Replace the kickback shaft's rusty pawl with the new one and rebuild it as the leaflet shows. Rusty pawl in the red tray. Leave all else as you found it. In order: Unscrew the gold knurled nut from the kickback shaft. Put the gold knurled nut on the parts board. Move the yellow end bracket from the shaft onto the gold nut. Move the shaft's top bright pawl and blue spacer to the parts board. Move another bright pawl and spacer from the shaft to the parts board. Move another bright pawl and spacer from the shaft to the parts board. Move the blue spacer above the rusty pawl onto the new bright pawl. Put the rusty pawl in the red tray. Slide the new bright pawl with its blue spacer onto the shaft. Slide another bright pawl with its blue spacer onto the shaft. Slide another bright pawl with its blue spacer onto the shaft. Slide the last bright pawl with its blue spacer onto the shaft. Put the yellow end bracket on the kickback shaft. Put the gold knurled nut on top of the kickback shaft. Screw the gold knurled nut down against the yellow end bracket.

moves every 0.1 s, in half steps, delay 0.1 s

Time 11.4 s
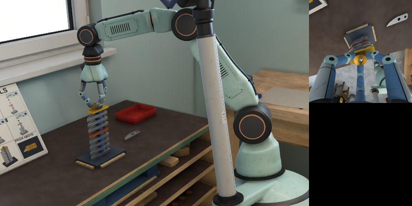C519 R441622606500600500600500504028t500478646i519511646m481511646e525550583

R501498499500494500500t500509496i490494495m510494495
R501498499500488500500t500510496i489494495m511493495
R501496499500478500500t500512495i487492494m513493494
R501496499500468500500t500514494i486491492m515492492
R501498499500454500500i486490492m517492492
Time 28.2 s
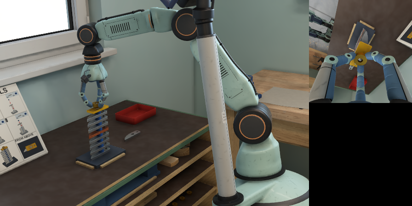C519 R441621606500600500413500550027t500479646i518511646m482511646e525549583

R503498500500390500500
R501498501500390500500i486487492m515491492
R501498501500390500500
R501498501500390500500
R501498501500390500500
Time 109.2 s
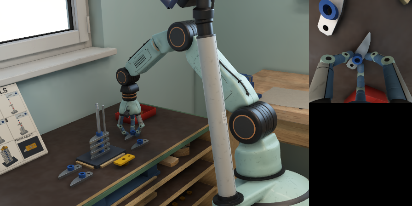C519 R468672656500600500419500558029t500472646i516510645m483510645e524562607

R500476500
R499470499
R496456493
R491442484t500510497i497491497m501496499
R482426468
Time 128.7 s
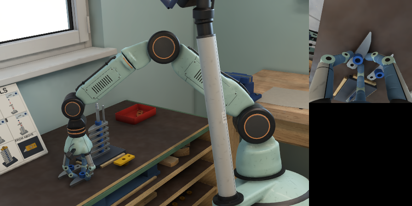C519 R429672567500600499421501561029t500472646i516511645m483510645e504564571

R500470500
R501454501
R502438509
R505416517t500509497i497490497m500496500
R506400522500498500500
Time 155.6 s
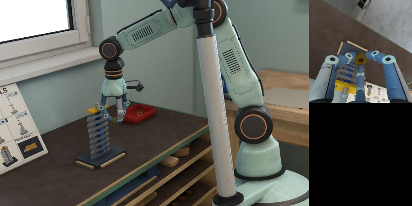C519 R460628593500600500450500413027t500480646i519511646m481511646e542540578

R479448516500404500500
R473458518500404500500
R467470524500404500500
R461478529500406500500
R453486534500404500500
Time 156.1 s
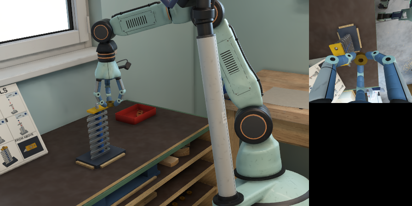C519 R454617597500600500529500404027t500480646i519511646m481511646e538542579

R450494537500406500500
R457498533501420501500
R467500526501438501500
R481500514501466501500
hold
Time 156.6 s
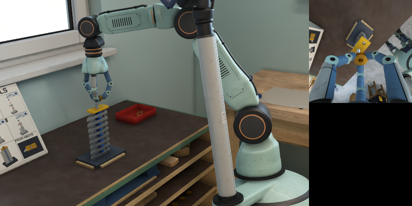C519 R442615606500600500589500454027t500480646i519511646m481511646e525549583

hold
R501498499
hold
hold
R500506500
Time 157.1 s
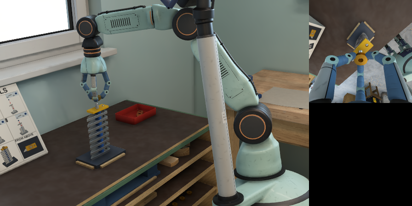C519 R441615606500600500589500455027t500480646i519511646m481511646e526549583

R500514500
R500518500
R500520500
R501518499
R501518499m516489492
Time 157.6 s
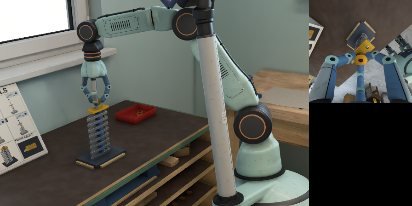C519 R441619606500600500589500455027t500479646i519511646m481511646e525549583

hold
hold
hold
R500500500
hold
hold
hold
R500500500
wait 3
R500500500500504500500
R501502499500528500500
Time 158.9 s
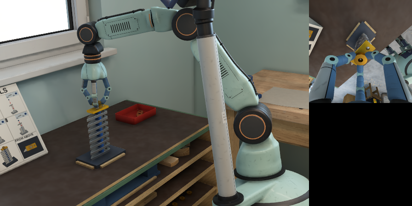C519 R441620606500600500589500455027t500479646i519510646m481510646e525549583

R501502499500556500500
R501502499499584499500t500515494i484491492
R501502499499602499500
R501502499500610500500
R501502499500610500500
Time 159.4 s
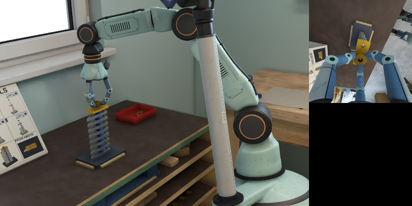C519 R441620606500600500541500409027t500479646i519510646m481510646e525549583

R501504499500612500500
R501504499499612499500
R501502499499612499500
R501502499499610499500
R501502499500612497500
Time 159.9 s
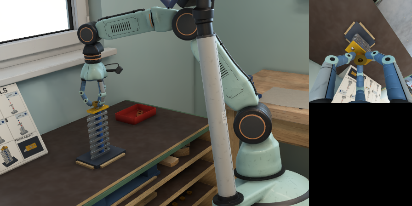C519 R441620606499600500443500418027t500479646i519510646m481510646e525549583

R501504499500614500500
R500504497500612500500
R500502497499610499500
R500502497499610499500
R500504497500614500500
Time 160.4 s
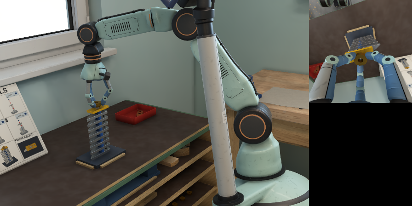C519 R441620606500600500400500497027t500479646i519511646m480510646e525549583

R500502497500614500500
R500502497500612500500
R500504497500610500500
R500502497500612500500
R499502499500612500500
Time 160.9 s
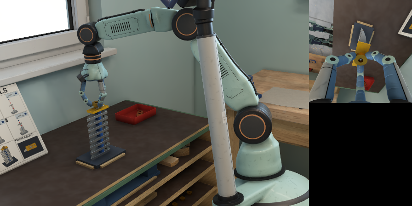C519 R442620606500600500456500590027t500480646i519511646m481511646e525549583

R499504499500612500500
R500502500500610500500
R500502500500610500500
R500502500500612500500
R500502500500612500500
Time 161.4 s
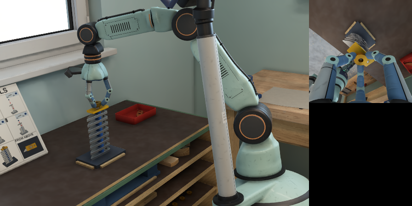C519 R441620606500600500546500589027t500480646i520511646m481511646e525549583

R500502500500610500500
R500504500501608499500t500511495i488492494m512492493
R500504500501592499500t500504498i496497498m504497498
R500502500500572500500t500499500i501501500m499501500
R500502500500540500500t500497500i502502500m497502500
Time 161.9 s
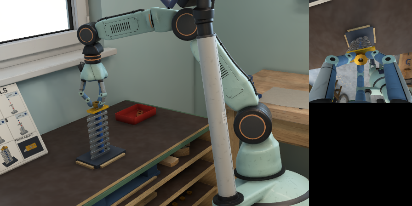C519 R441621606500600500600500505028t500479646i521510646m481511646e525549583

Rt500496500i503503500m495502500
R500502500500502500500
Rt500497500i501501500
R500500500500496500500
R500500500500472500500
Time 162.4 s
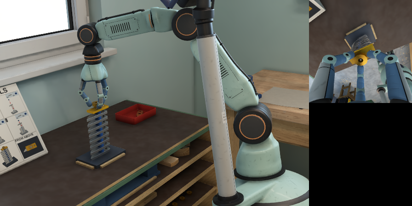C519 R441621606500600500600500493038t500474647i524513646m476513646e525549583

R500500500500444500500t500499500i500501500
R500500500500418500500
R500500500500400500500
R500500500500392500500
R500498500500390500500
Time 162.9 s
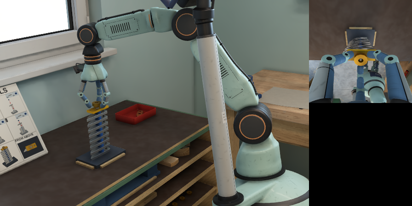C519 R441621606500600500587500549039t500473647i524514646m476513646e525549583

R500498500499390501500
R500500500499390501500
R501500501500392500500
R501500501500390500500
R500500500500390500500
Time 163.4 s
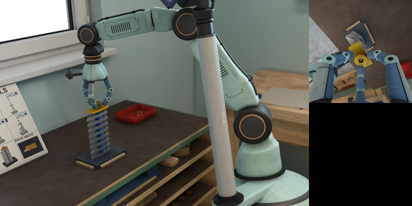C519 R442621606500600500504500600039t500473647i524514646m476513646e525549583

R500500500500388500500
R500500500500388500500
R499500501500390500500
R499500501500390500500
R500500500499390499500
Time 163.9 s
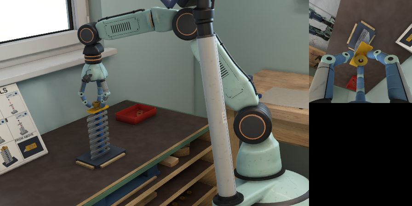C519 R441621606500600500411500545039t500473647i524514646m476513646e525549583

R500500500500392500500
R500500500500390500500
R500500500500392500500
R500500500500388500500
R500500500500390500500
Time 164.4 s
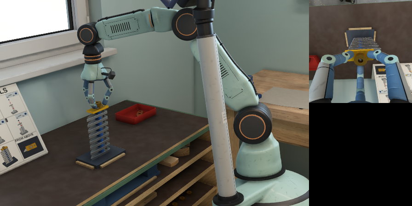C519 R441621606500600500415500447039t500473647i524514646m476513646e525549583

R500500500500390500500
R500500500500390500500
R500500500500390500500
R500498500500388500500
R500500500500390500500t500505500i497498500m504498500
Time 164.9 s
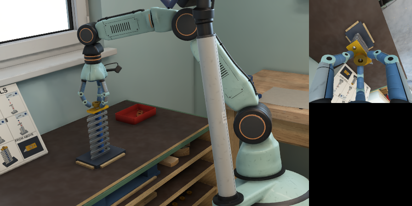C519 R441621606500600500502500400039t500473647i524514646m476513646e525549583

R500500500500390500500
R500500500500394500500t500505500i497498500
R500500500499410501500t500501500i496498500m504498500
R500500500499434501500t500499500m500501500
R500500500500488500500t500502500i500499500m501500500
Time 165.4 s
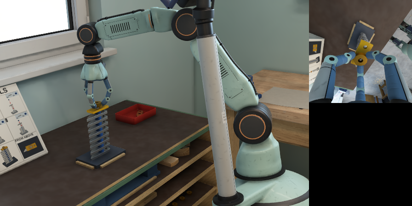C519 R441621606500600500578500437031t500477647i520512646m479512647e525549583

R500500500501542499500t500508497i494494497m507496497
R500500500500580500500t500512495i488492493m513492493
R500500500500602500500t500512495i486492493m514491493
R501498501500610500500t500510496i487494494m511492495
R500498500500612500500t500512495i486493493m512491493
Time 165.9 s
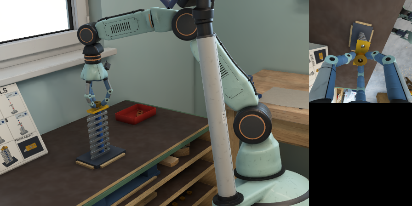C519 R441621606500600500538500407027t500479646i519511646m482512646e525549583

R500498500500610500500t500513494i484492492m514490492
R500498500501612499500i483491492m515489492
R500498500501610499500
R500498500500610500500t500513494
R500498500500612500500
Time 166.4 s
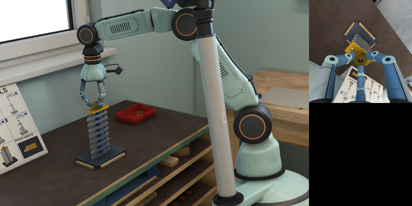C519 R441621606500600501440500420027t500479646i518511646m482511646e525549583

R501498501500610500500
R500498500500610500500
R500498500500610500500
R500498500500612500500
R501498501500610500500
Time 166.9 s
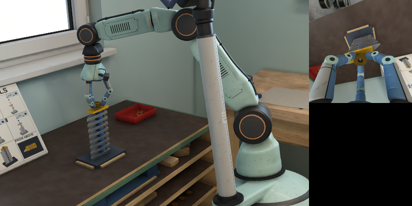C519 R441621606500600500401500510027t500479646i518511646m482511646e525549583

R501498501500610500500i484492492
R500498500500610500500
R500498500500608500500
R500498500500610500500
R500498500501612499500
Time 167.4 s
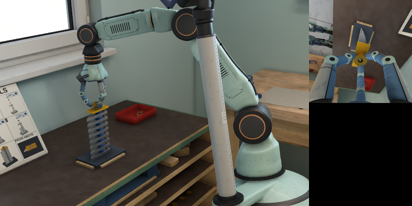C519 R441621606500600500458500591027t500479646i518511646m482511646e525549583

R500498500501608499500
R500498500500610500500
R500498500500610500500
R500498500500610500500
R500498500500612500500
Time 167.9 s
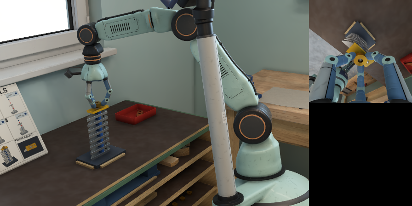C519 R441621606500600500546500589027t500479646i518512646m482511646e525550583

R501498499500610500500
R500498500501606499500t500510496i488494494m511491494
R500498500501592499500t500503498i496498498m504497498
R500498500500572500500t500499500i501501500m499501500
R500498500500542500500t500497500i503501500m497502500
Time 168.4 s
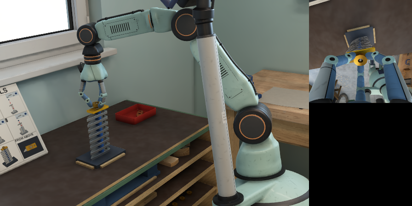C519 R441621606500600500600500505028t500478646i519512646m481512646e525549583

Rt500496500i503502500m497501500
hold
hold
R501502499500472500500t500499500i501500500m499500500
R501502499500442500500t500499500i501500500m498500500
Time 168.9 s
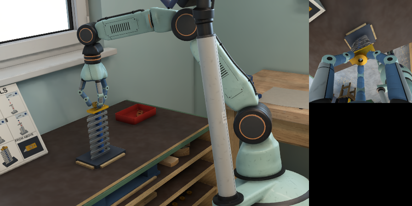C519 R441621606500600500600500495036t500474646i522514646m478513646e525549583

R500500500500416500500i501500500
R499500501500400500500i501500500
R500500500499392501500
R500500500499390501500
R500500500500392500500
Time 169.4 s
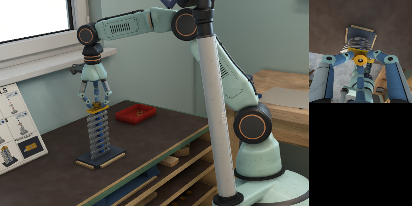C519 R441621606500600500568500573038t500473646i523514646m476513646e525549583

R500500500500390500500
R500500500500390500500
R500500500499390501500
R500500500499388501500
R500500500500390500500
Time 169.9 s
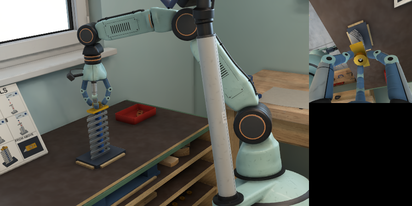C519 R441621606500600500483500599038t500473646i523514646m476513646e525549583

R500500500500390500500
R500500500500390500500
R500500500500392500500
R500500500500390500500
R500500500500388500500
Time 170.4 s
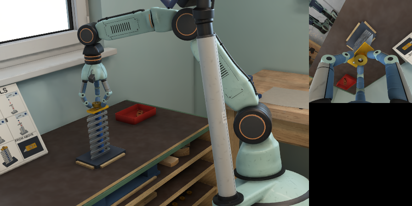C519 R441621606500600500404500527038t500473646i523514646m476513646e525549583

R500500500500388500500
R500500500500388500500
R500500500500388500500
R500500500500390500500
R500500500500390500500
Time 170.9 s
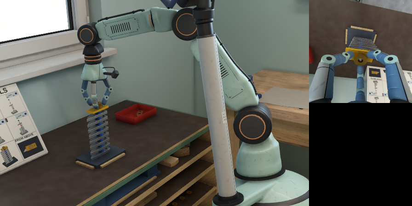C519 R441621606500600500428500431038t500473646i523514646m476513646e525549583

R500500500500390500500
R500500500500390500500
R500500500500390500500
R500500500500392500500t500504500i497498500m504498500
R500500500500392500500
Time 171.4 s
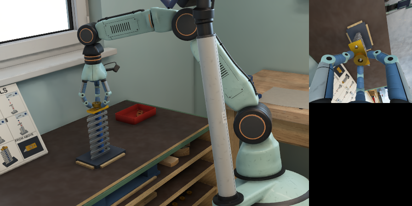C519 R441621606500600500522500402038t500473646i523514646m476513646e525549583

R500500500500392500500t500504500i497498500
R500500500500406500500t500504500i496498500m504498500
R500500500500434500500t500504500i496498500m500501500
R500500500500488500500t500502499i497497499m503498499
R500500500500540500500t500507496i491493495m510495495
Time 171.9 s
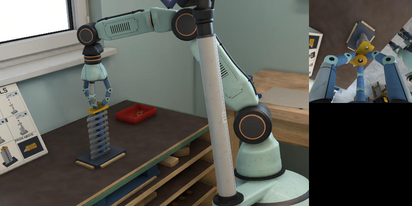C519 R441621606500600500584500446030t500478647i519512647m479512647e525549583

R500500500500580500500t500511495i486490492m516491492
R500500500500602500500t500509496i488494494m511493494
R500498500500610500500i487494494m511492495
R500498500500612500500t500510496i486493493m512491494
R500498500500610500500t500512495i484492492m514489493
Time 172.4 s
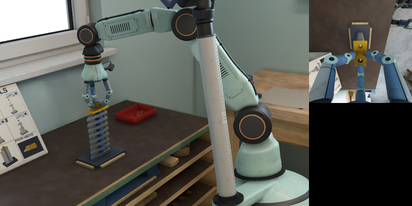C519 R441621606500600500518500402027t500478646i519510646m482512646e525549583

R500498500500610500500i483492491m514489492
R500498500501610499500
R500498500501610499500
R501498501500610500500
R501498501500610500500
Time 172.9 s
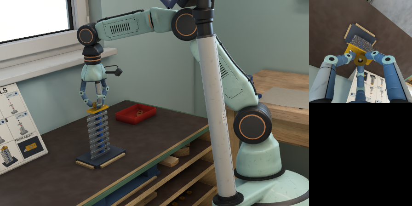C519 R441621606500600500425500434027t500479646i519511646m482511646e525549583

R501498501500612500500
R501498501500608500500
R501498501500612500500
R501498501500610500500
R501498501500612500500
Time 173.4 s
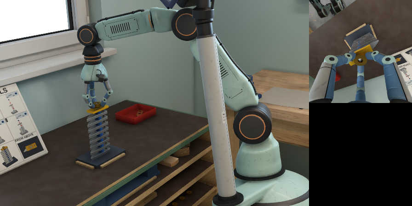C519 R441621606500600500405500530027t500479646i519511646m482511646e525549583

R501498501500610500500
R501498501501610499500m514488492
R501498499501612499500
R501498499500612500500
R501498499500610500500
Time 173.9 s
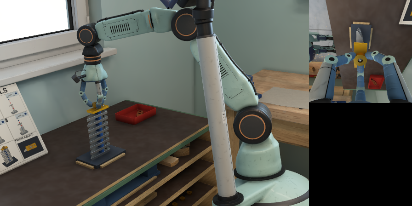C519 R441621606500600500477500597027t500479646i519511646m482511646e525549583

R501498499500612500500
R501498499500612500500
R501498499500612500500
R501498499500610500500
R500498500500610500500
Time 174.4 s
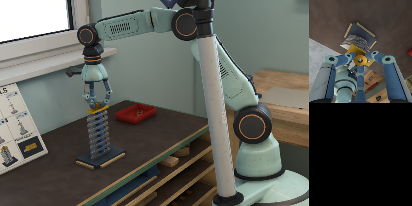C519 R441621606500600500571500570027t500479646i519511646m482511646e525549583

R500498500501608499500t500510496i488493494m510491494
R500498500501592499500t500503499i496498499m504497499
R499498499500572500500t500499500i501501500m499501500
R500498500500542500500t500497500i503502500m498502500
R500500500t500497500m497501500
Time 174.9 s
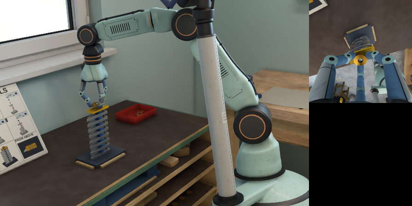C519 R441621606500600500600500495030t500477646i520512646m480512646e525549583

hold
hold
R500500500500472500500t500499500i501501500m498501500
R500500500500442500500t500498500i502501500
R500500500500418500500
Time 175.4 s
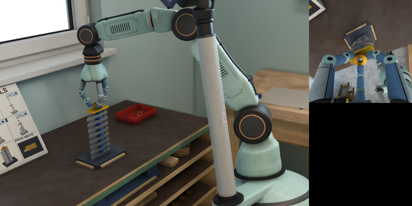C519 R441621606500600500600500501035t500475646i522513646m478513646e525550583

R500500500500398500500
R500500500499392501500
R500500500499390501500
R500500500500390500500
R500500500500390500500
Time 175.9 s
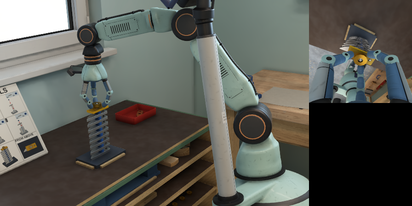C519 R441621606500600500553500585038t500473646i524514646m477514646e525549583

R500500500500388500500
R500500500499388501500
R500500500499388501500
R500500500500390500500
R500500500500390500500
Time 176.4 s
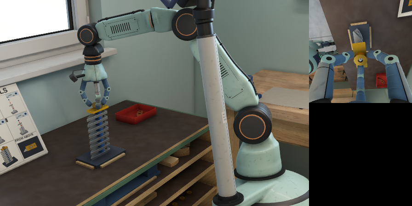C519 R441621606500600500454500589038t500473646i524514646m477514646e525549583

R500500500500392500500
R500500500500390500500
R500500500500388500500
R500500500500390500500
R500500500500390500500
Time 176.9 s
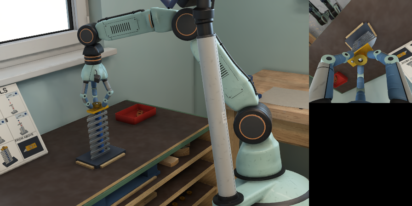C519 R441621606500600500400500506038t500473646i524514646m477514646e525549583

R500500500500388500500
R500500500500390500500
R500500500500390500500
R500500500500390500500
R500500500500392500500
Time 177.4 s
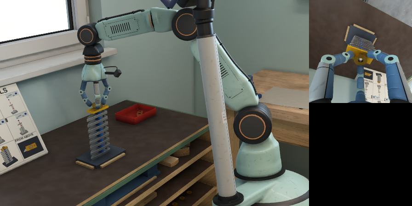C519 R441621606500600500444500417038t500473646i524514646m477514646e525549583

R500500500500390500500
R500500500500390500500
R500500500500390500500t500504500i497498500m504498500
R500500500500390500500
R500500500500394500500t500504500m504497500
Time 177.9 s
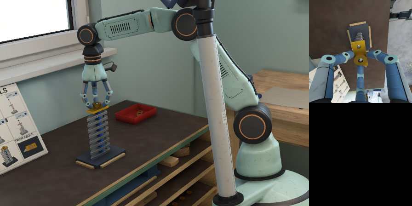C519 R441621606500600500542500409035t500475646i522513646m478513646e525550583

R500500500499408501500t500504500i497498500m501499500
R500500500499432501500t500504501i497498501m499500500
R500500500500488500500t500502499i497498499m504498498
R501500499500542500500t500507497i492495496m512494495
R501500499500580500500t500512494i485492492m518490491
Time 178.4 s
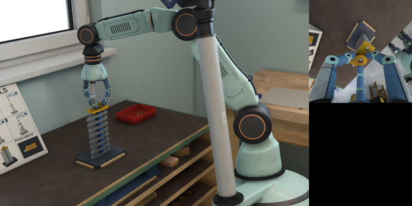C519 R441621606500600500580500440029t500478647i520511647m480512646e525549583

R500500500501600499500t500513493i483493491m517489491
R500500500501608499500t500513494m516490492
R500498500500608500500i484494492
R500498500500610500500t500512495m516489492
R500498500500612500500
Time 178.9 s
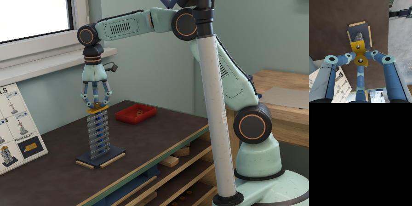C519 R441622606500600500498500400027t500479646i519509646m482511646e525549583

R500498500500610500500
R500498500500610500500
R500500500501612499500i483495492
R500500500501612499500
R500498500500610500500
